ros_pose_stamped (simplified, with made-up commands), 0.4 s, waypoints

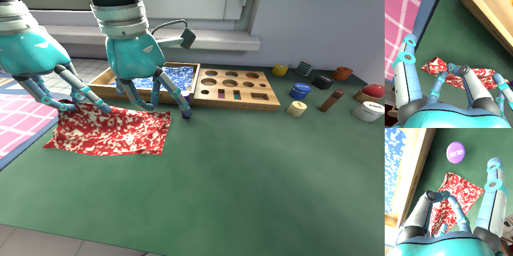R 387 43 837, 6 -3 -100, -86 51 -6, 0, tips 0 -7 122, 84 0 117, 0 7 123, -85 0 117. L 412 209 836, 0 1 -100, 91 -42 -1, 0, tips 0 3 123, 76 0 121, 0 -9 123, -85 0 117. Base. Head -8 48. Camera 155 -11 1005, 66 -9 -74, -14 -99 0
right_pose: {position: {x: 0.3874, y: 0.0431, z: 0.8370}, orientation: {x: -0.494, y: 0.869, z: -0.027, w: 0.019}}
right_gripper: {position: 0.0000}
right_thumb: {thumb_x: 0.0000, thumb_y: -0.0066, thumb_z: 0.1221}
right_index: {index_x: 0.0844, index_y: 0.0000, index_z: 0.1172}
right_middle: {middle_x: 0.0000, middle_y: 0.0068, middle_z: 0.1232}
right_ring: {ring_x: -0.0854, ring_y: 0.0000, ring_z: 0.1171}
left_pose: {position: {x: 0.4123, y: 0.2086, z: 0.8365}, orientation: {x: -0.843, y: -0.539, z: -0.001, w: 0.004}}
left_gripper: {position: 0.0000}
left_thumb: {thumb_x: 0.0000, thumb_y: 0.0033, thumb_z: 0.1233}
left_index: {index_x: 0.0757, index_y: 0.0000, index_z: 0.1215}
left_middle: {middle_x: 0.0000, middle_y: -0.0091, middle_z: 0.1226}
left_ring: {ring_x: -0.0854, ring_y: 0.0000, ring_z: 0.1172}
base: {forward: 0.0000, left: 0.0000, turn_left: 0.000}
head: {pan: -0.141, tilt: 0.836}

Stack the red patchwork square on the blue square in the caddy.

right_pose: {position: {x: 0.3985, y: 0.0358, z: 0.8285}, orientation: {x: -0.470, y: 0.882, z: -0.019, w: 0.013}}
right_gripper: {position: 0.0286}
right_thumb: {thumb_x: 0.0000, thumb_y: -0.0202, thumb_z: 0.1231}
right_index: {index_x: 0.0965, index_y: 0.0000, index_z: 0.1087}
right_middle: {middle_x: 0.0000, middle_y: 0.0211, middle_z: 0.1240}
right_ring: {ring_x: -0.0960, ring_y: 0.0000, ring_z: 0.1085}
left_pose: {position: {x: 0.4122, y: 0.2084, z: 0.8363}, orientation: {x: -0.843, y: -0.538, z: -0.001, w: 0.004}}
left_thumb: {thumb_x: 0.0000, thumb_y: -0.0296, thumb_z: 0.0908}
left_index: {index_x: 0.0759, index_y: 0.0000, index_z: 0.1214}
left_middle: {middle_x: 0.0000, middle_y: 0.0330, middle_z: 0.0748}
left_ring: {ring_x: -0.0861, ring_y: 0.0000, ring_z: 0.1170}
